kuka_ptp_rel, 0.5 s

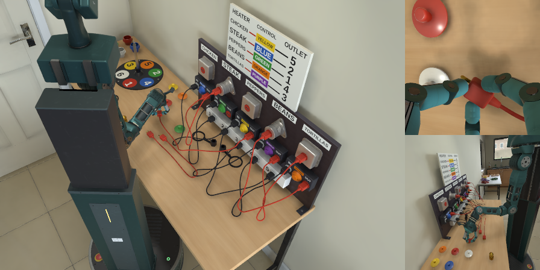R joints 29 0 104 33 -59 138, 470 -135 56, 27 1 -96, -96 -11 -27, 22, tips 0 -15 150, 18 10 152, -20 11 152. Torso joints 736. Base. Camera -856 -376 1308, 68 0 -73, 2 -100 1

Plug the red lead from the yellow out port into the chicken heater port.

PTP_REL {A1 0.12, A2 0.66, A3 -6.10, A4 1.64, A5 3.73, A6 -3.36}
GRIP(7.5)
